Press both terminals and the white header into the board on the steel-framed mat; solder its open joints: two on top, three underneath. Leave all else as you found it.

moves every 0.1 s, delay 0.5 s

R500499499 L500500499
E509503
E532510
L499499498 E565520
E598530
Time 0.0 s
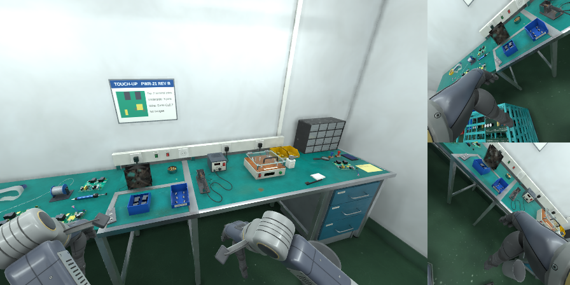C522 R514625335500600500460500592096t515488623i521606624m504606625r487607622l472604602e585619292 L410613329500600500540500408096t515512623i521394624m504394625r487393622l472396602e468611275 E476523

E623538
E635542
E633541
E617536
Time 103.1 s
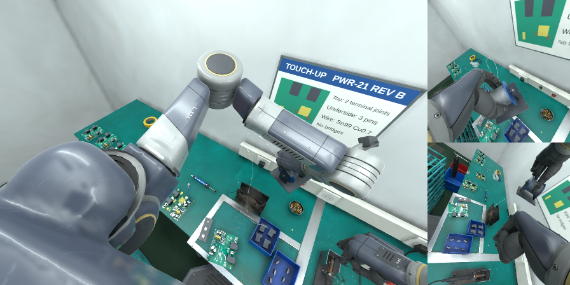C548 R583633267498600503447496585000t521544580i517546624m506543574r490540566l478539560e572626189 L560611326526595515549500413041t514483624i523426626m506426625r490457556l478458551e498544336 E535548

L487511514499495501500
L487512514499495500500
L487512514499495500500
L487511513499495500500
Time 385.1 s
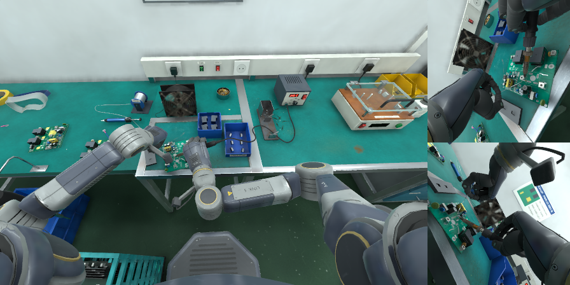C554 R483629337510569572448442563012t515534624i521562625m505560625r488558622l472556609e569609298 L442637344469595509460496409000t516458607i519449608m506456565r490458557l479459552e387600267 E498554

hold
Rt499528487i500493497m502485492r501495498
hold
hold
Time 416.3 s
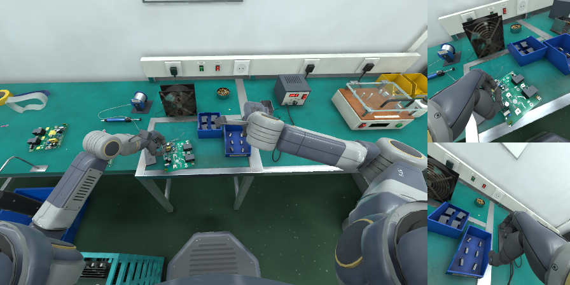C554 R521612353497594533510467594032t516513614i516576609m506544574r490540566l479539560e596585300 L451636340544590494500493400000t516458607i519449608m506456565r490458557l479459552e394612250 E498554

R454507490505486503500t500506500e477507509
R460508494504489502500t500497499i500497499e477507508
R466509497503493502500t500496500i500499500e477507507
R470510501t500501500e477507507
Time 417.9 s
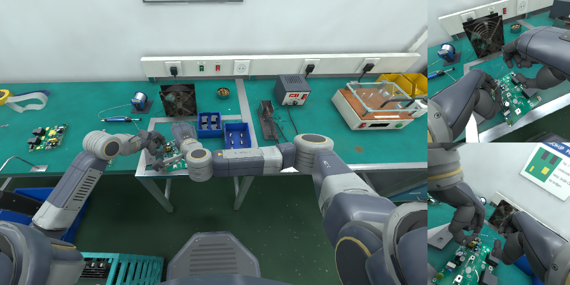C554 R463626348472586542474451583006t517532607i518562608m506544574r490540566l479539560e564595311 L451636340544590494500493400000t516458607i519449608m506456565r490458557l479459552e394612250 E498554

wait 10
R499503500
R496507502
R496508502
R497507502
R498506501
R499505501
R500502501
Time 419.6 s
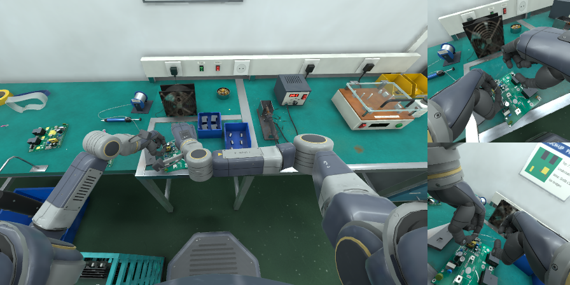C554 R463627348471586541474451583006t517532606i518562608m506544574r490540566l479539560e563596311 L451636340544590494500493400000t516458607i519449608m506456565r490458557l479459552e394612250 E498554

R500500500
hold
Rt500504500i500495500
Rt500505500
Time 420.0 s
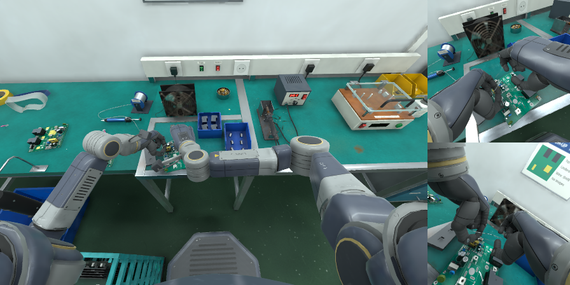C554 R461630349471586542474451583006t517532606i518562608m506544574r490540566l479539560e562597310 L451636340544590494500493400000t516458607i519449608m506456565r490458557l479459552e394612250 E498554

Ri500495500
Ri501495500
Rt500501500i501495500
Rt500501500i501494499
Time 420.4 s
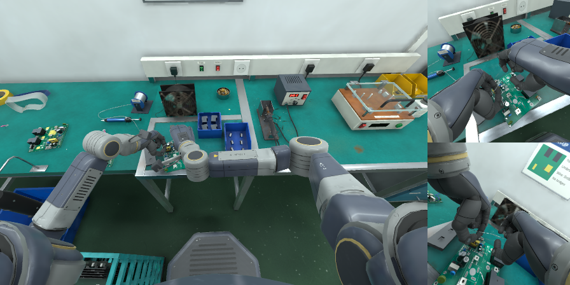C554 R461631350471586542474451583005t517532607i518561608m506544574r490540566l479539560e562597310 L451636340544590494500493400000t516458607i519449608m506456565r490458557l479459552e394612250 E498554

Rt500502500i500495499
Rt500503500i500495499
Rt500504500
Rt500505500
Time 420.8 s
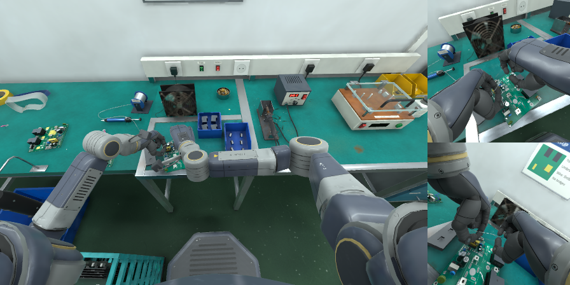C554 R461631350471586542474451583000t517537607i519554608m506544574r490540566l479539560e562597310 L451636340544590494500493400000t516458607i519449608m506456565r490458557l479459552e394612250 E498554

Rt500506499
Rt500506499i501497498
Rt500503498
Rt500505496i501494496m500500498r500501498l500500498
Rm500500497r500500497l501500497
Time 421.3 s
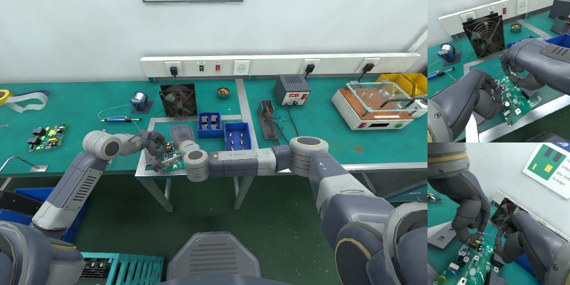C554 R461631350471586542474451583000t518539607i519550608m506544574r490540566l479539560e562597310 L451636340544590494500493400000t516458607i519449608m506456565r490458557l479459552e394612250 E498554

Rm500500497r500500497
Rm500500497r500500497l501501497
Rm500500497r500500497
Rm500500497r500500497l500500498
Rm500500497r500500497l500500498
Rm500500497r500501498
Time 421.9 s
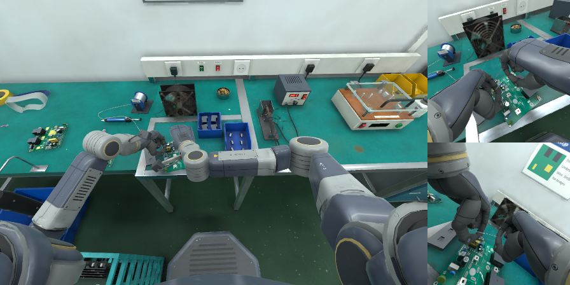C554 R461631350471586542474451583000t517540607i519550608m506544572r490540564l479539558e562597310 L451636340544590494500493400000t516458607i519449608m506456565r490458557l479459552e394612250 E498554

Rm500500497r500501498l500501498
hold
Rr500501499l500501499
R501501498499501502500
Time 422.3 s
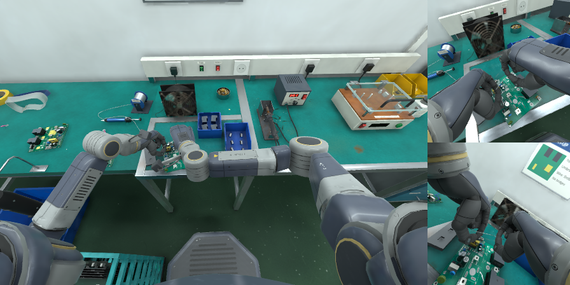C554 R461631350471586542474451583000t517540607i519550608m507544568r490540560l479540555e562597310 L451636340544590494500493400000t516458607i519449608m506456565r490458557l479459552e394612250 E498554

R502502498498503505500r499502499e502503497
R502502498498504506500
R502502498498504506500
R502503497498504506500
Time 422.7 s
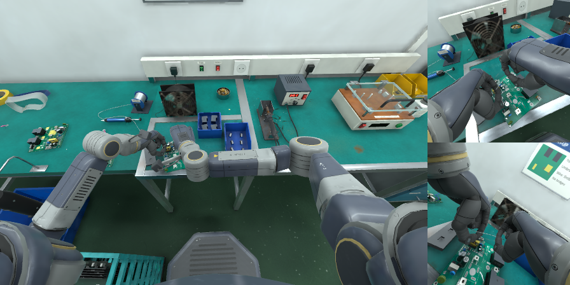C554 R461631350471586542474451583000t517540607i519550608m507544565r490541558l478541552e562597310 L451636340544590494500493400000t516458607i519449608m506456565r490458557l479459552e394612250 E498554

R503503497498504506500
R502503497498504507500
R502503497497504507500
R502503498497504506500
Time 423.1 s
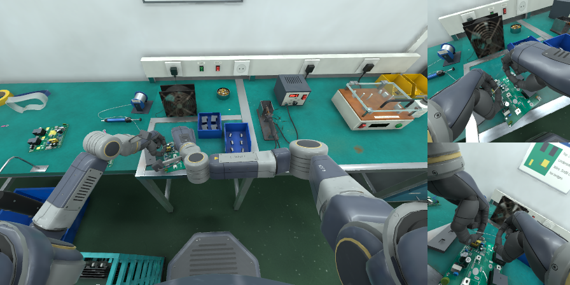C554 R461632349467585540482452586000t517540607i519550608m507544565r490543557l478541552e562600308 L451636340544590494500493400000t516458607i519449608m506456565r490458557l479459552e394612250 E498554

R502502498498504506500
R502503497498505506500
R503503497498505506500
R502503497498504506500
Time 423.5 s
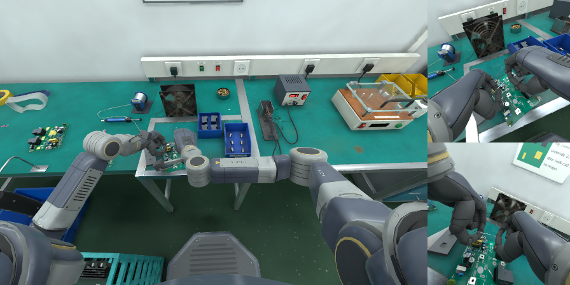C554 R462634348461583540492454588000t517540607i519550608m507544565r490543557l478541552e563604305 L451636340544590494500493400000t516458607i519449608m506456565r490458557l479459552e394612250 E498554

R502503498498504506500e501505496
R502503498498503506500
R502502498498503505500
hold
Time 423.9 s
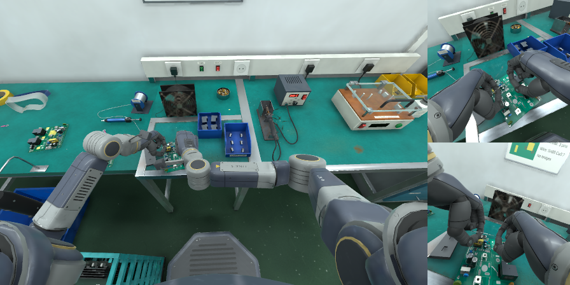C554 R462635347456581540502457590000t518540607i519550608m507544565r490543557l478541552e563608302 L451636340544590494500493400000t516458607i519449608m506456565r490458557l479459552e394612250 E498554

hold
hold
hold
hold
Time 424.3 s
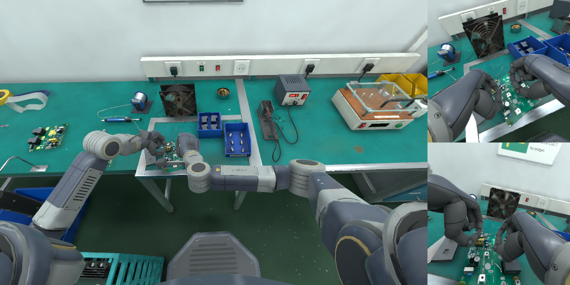C554 R462636347451578539511460591000t518540607i519550608m507544565r490543557l478541552e563610299 L451636340544590494500493400000t516458607i519449608m506456565r490458557l479459552e394612250 E498554

L500500501t502496498i501503498
L500500503t502503499i500497499m500501503r500501503l500500502
L501499503t501510501i498489500m500501507r500501504l500501505
L501499503t500512500i498488500m500500509r500501507l500501504
Li498489500m500500505r500501506
Li499495500m500500502l500500502
Li500499500m500500501
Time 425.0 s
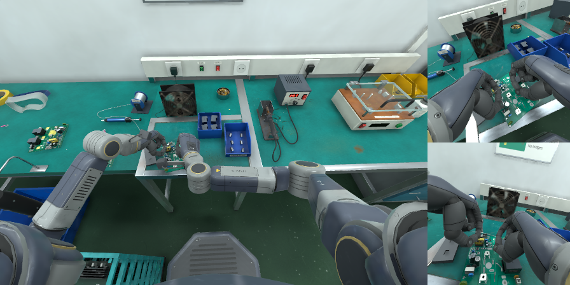C554 R462636347451578539511461591000t517540607i519550608m507544565r490543557l478541552e563610299 L451636341544590494500493400000t517459607i520448608m506456565r490458558l479459552e394612251 E498554

Ll500500502
Lt501500500
hold
L499497499l501501501
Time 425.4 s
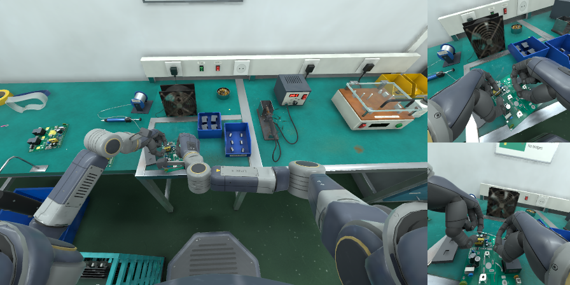C554 R462636347451578539511461591000t517540607i519550608m507544565r490543557l478541552e563610299 L451636342544590494500493400009t517470606i518435607m506457573r490460565l478460557e394612252 E498554

L498494500
L497492500
L498492500
L497492499
L497493499
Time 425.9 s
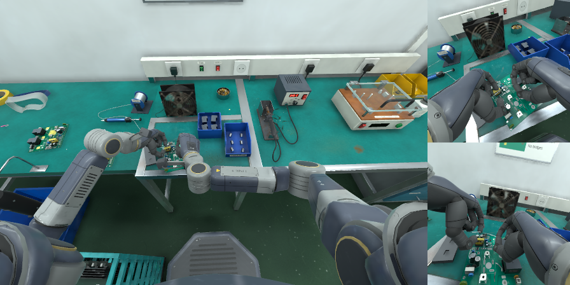C554 R462636347451578539511461591000t517540607i519550608m507544565r490543557l478541552e563610299 L451636342544590494500493400010t518471606i518435608m506457574r490460566l478461559e394612252 E498554

hold
hold
hold
hold
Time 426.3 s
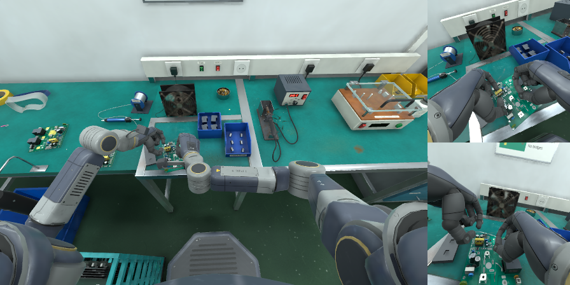C554 R462636347451578539511461591000t517540607i519550608m507544565r490543557l478541552e563610299 L449633342544590494500493400010t518471606i518435608m506457574r490460566l479461560e392610253 E498554

hold
L502499500500496500500t500499500i500501500
L504499500500493500500t500496499i500503499m500500498r500500498l500499498
L505499499501491500500t500499500i500501500m500499500r499500500l500499500
L505498500502490500500t500497499i500502499m500500499r500500499l500500499
L505498500502489500500t500501500i500501500m500500501r500500501l500500501
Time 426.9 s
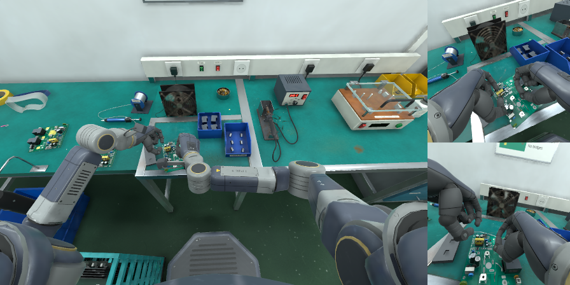C554 R462636347451578539511461591000t517540607i519550608m507544565r490543557l478541552e563610299 L449632343544590494500493400010t518471606i518435608m506457574r490460566l479461560e392610253 E498554

L506499500501489500500t500498499i500503499m500500499r500500499l500500499e507506501
L505500500501491500500t500501501i500499501m500500501r500500501l500500501
L504500500501493501500t500499500i500501500r500499500l501500500
L504502499500495501500t500501501i500500501r500500501l500500501
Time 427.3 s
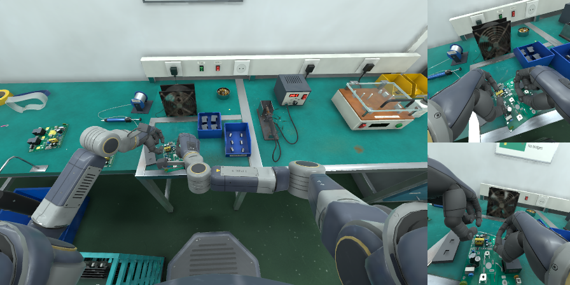C554 R462636347451578539511461591000t517540607i519550608m507544565r490543557l478541552e563610299 L450632343545590501513494401007t518469606i518437607m506456573r490460565l479461559e395613252 E498554

L505504499500497500500
L505506500
L504506500
L502504500
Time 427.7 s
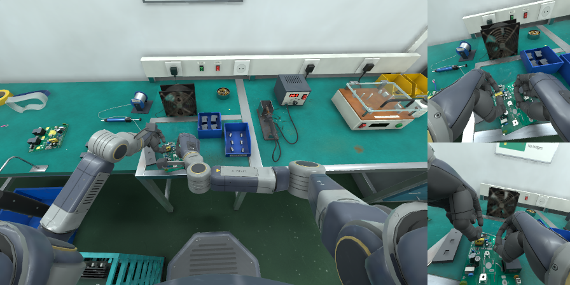C554 R462636347451578539511461591000t517540607i519550608m507544565r490543557l478541552e563610299 L452632344544590508527496404006t518468606i518438607m507457574r490460566l479461559e398616252 E498554

hold
hold
L501499499t500496500i501504500
Lt500495500i501505500
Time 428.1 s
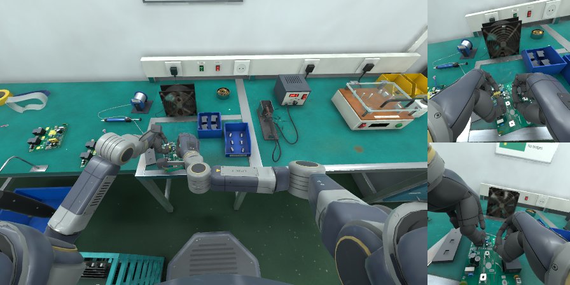C554 R462636347451578539511461591000t517540607i519550608m507544565r490543557l478541552e563610299 L454634344544590509529496404006t518468607i518438608m507457574r490460566l478461560e400617251 E498554

Li501505500
Li500505500
Lt500499500i500505500
Lt500499500i500505500
Lt500498500
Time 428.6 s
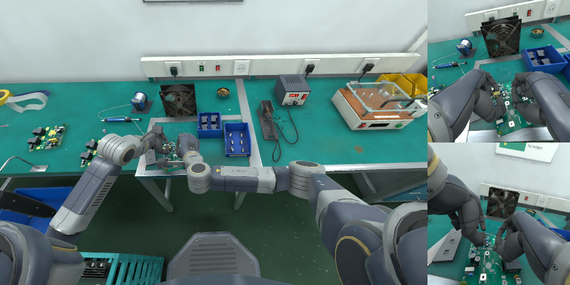C554 R462636347451578539511461591000t517540607i519550608m507544565r490543557l478541552e563610299 L454634344544590509529496404003t518467607i519440608m507457574r490460566l478461560e401617251 E498554

Lt500496500i501505499
Lt500496500i501505498
Lt500495499
Lt500495499
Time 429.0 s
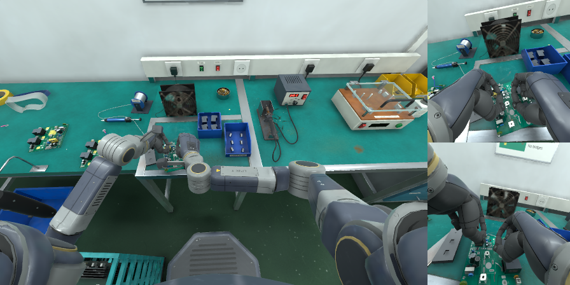C554 R462636347451578539511461591000t517540607i519550608m507544565r490543557l478541552e563610299 L454634344544590509529496404000t518463607i519446608m507457574r490460566l478461560e401617251 E498554

Lt500499499i500501499
Lt500497497i500504497m500500499r500500499l501500499
Lt501495497i501505497m500500497r500500497l501500497
Li501505497
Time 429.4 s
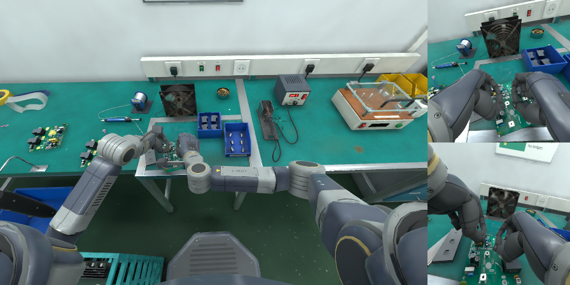C554 R462636347451578539511461591000t517540607i519550608m507544565r490543557l478541552e563610299 L454634344544590509529496404000t518461607i519450608m507457574r490460566l478461560e401617251 E498554

Lm500500497r500500497l500500497
Lm500500497r500500497l500500498
Lm500500497r500500497l500500498
Lm500500497r500500497l500499498
Lm500500497l500499498
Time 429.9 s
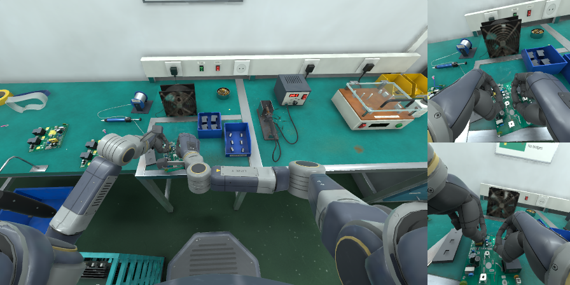C554 R462636347451578539511461591000t517540607i519550608m507544565r490543557l478541552e563610299 L454634344544590509529496404000t518460607i519450608m507457572r490460564l479461558e401617251 E498554

Lm500500497r500499498l500499498
Lm500499498
Lm500499498
Lr499499499
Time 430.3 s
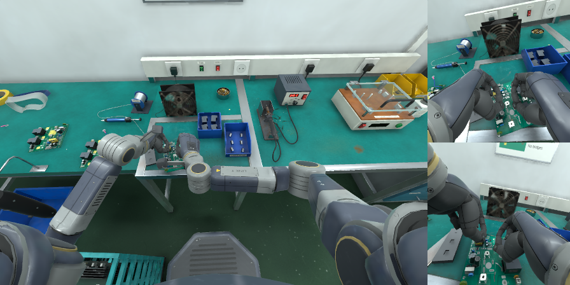C554 R462636347451578539511461591000t517540607i519550608m507544565r490543557l478541552e563610299 L454634344544590509529496404000t518460607i519450608m507457569r490460561l479460555e401617251 E498554

L501499499500500503500
L501498499499500505500r500499499
L502497499499500506500r500499499
L502496499499500506500
L501497499500500505500
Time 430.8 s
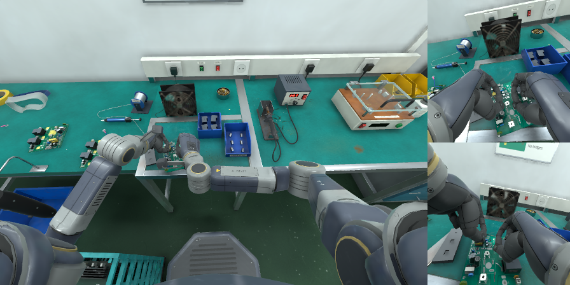C554 R462636347451578539511461591000t517540607i519550608m507544565r490543557l478541552e563610299 L454634344544590509529496404000t518460607i519450608m507456565r490459558l478459553e401617251 E498554

L501497500500500504500
L501498500500500503500
L500499499
hold
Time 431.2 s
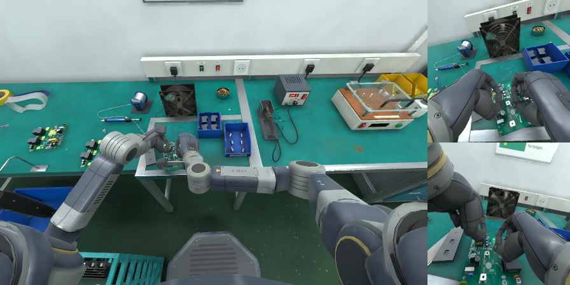C554 R462636347451578539511461591000t517540607i519550608m507544565r490543557l478541552e563610299 L454634344537593508529497404000t518460607i519450608m507455564r490458557l478459552e400616256 E498554

hold
hold
Rt501504497i501496497r500500501
Rt500499498i500502498m500500502r500500502l500500502
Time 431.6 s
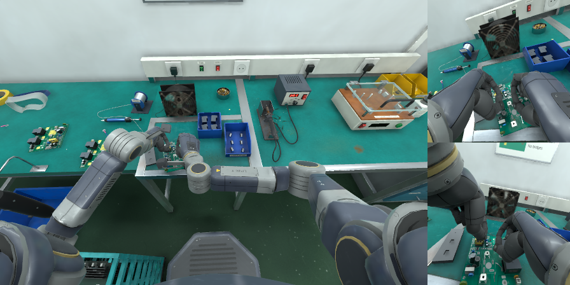C554 R462636346451578539511461591000t517540607i519550608m507544565r490543557l478541552e563610299 L454633344532594508530498404000t518460607i519450608m507455564r490458557l478459552e399615258 E498554

Rt500494499i499509500m500499507r500498506l500499503
Rt500492500i498511500m500500505r500498507l501498506
hold
Rm500500502r500499503l501499504
Rt500499500
Rm499500502r500500501
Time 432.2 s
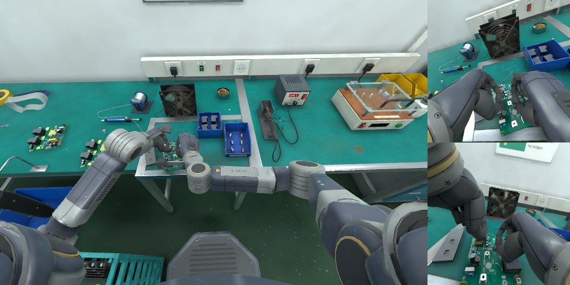C554 R462636347451578539511461591000t517538606i519553607m507544567r490542560l478541554e563610299 L454633344532594508530498405000t518460607i519450608m507455564r490458557l478459552e399615258 E498554

Rm499500502
Rm500500502
hold
hold
R504498498
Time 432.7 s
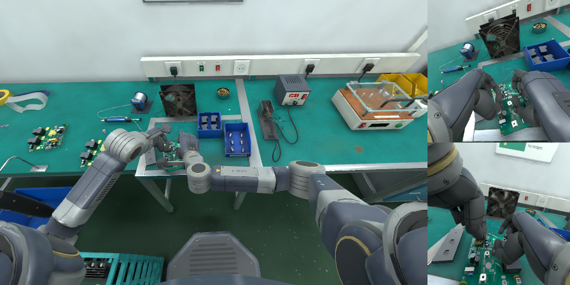C554 R462636347451578539511461591005t517532606i518562608m506543572r490540566l479539560e563610299 L454633344532594508530498405000t518460607i519450608m507455564r490458557l478459552e399615258 E498554

R510497497
R515496497
R516494497
R519489499e518495498
R523482501e522491500
R529476502e527489499
R534471503e531486498
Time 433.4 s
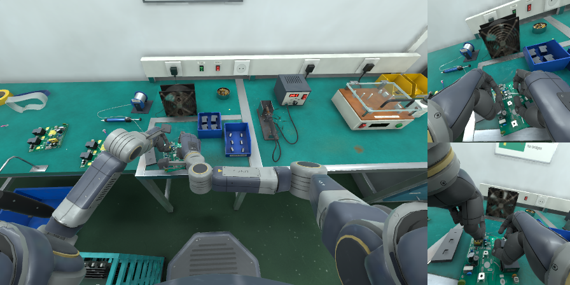C554 R465636346451578539511461591005t517532606i518562608m507543574r490540566l479539560e567610298 L454633344532594508530498405000t518460607i519450608m507455564r490458557l478459552e399615258 E498554

R539470505498502498500e531483498
R542473506496504495500e528481499
R542480507495506493500e522481500
R542487508493509491500e516481503
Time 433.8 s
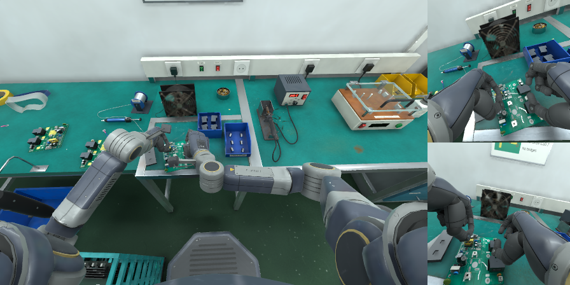C554 R474630346451578539511461591005t517532606i518562608m507543574r490540566l479539560e576608297 L454633344532594508530498405000t518460607i519450608m507455564r490458557l478459552e399615258 E498554

R541491508492510489500e511482505
R539493508492510488500e508483506
R538494508491510489500e507484506
R539495508491511489500e506484506
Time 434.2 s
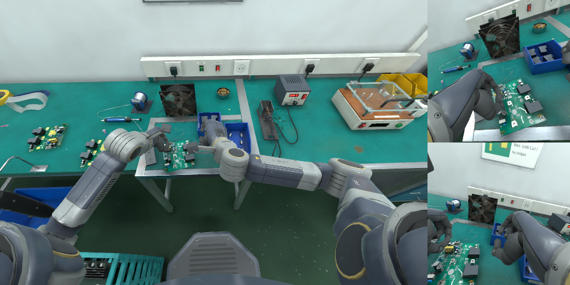C554 R489619348455580539512463592005t517532606i518562608m507543574r490540566l479539560e586602296 L454633344532594508530498404000t518460607i519450608m507455564r490458557l478459552e399615258 E498554

R539495508492511488500e506485506
R537495508492510489500e505485505
R534496507493509490500e505486504
R529496506494508491500e504488504
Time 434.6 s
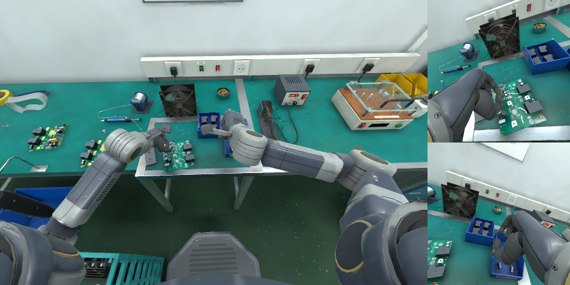C554 R510615352475591533521472594005t517532606i518562608m507543574r490540566l479539560e593593298 L454633344532594508530498405000t518460607i519450608m507455564r490458557l478459552e399615257 E498554

R523497505495506493500e502491503
R516497504497504495500e502493502
R510498502498503497500
R504499500
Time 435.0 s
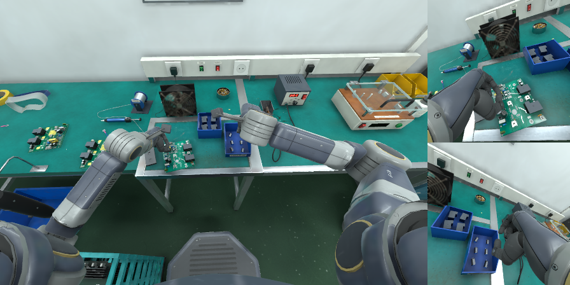C554 R527613355495597523532480593005t517532606i518562608m507543574r490540566l479539560e596586299 L454633344532594508530498405000t518460607i519450608m507455564r490458557l478459552e399615257 E498554

hold
hold
hold
hold
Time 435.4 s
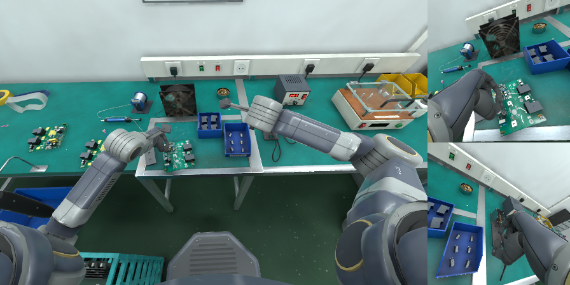C554 R536612357506598517538483591005t517532606i518562608m507543574r490540566l479539560e597583300 L454633344532594508530498405000t518460607i519450608m507455564r490458557l478459552e399615257 E498554

R499500499
hold
R500500499
hold
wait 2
